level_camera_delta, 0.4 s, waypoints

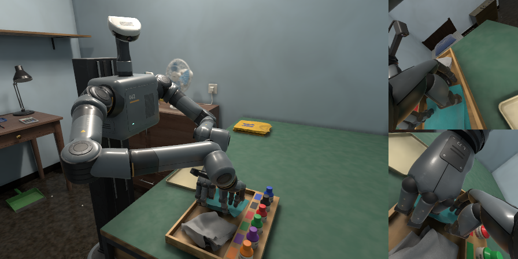R 118 498 643, 0 100 -1, 60 0 80, 35, tips 17 21 124, 26 73 125, 6 73 124, -13 40 65. L 37 499 688, 0 100 1, 38 -1 92, 35, tips 17 -21 124, 26 -72 126, 6 -72 125, -13 -41 64. Base. Camera 536, 0 33 95, 100 0 0

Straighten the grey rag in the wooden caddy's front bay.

R496494495500500500508t500495500i500503500m500504500r500500501 L498494494500500500507t500504500i500497500m500496500r500501502 B500500500
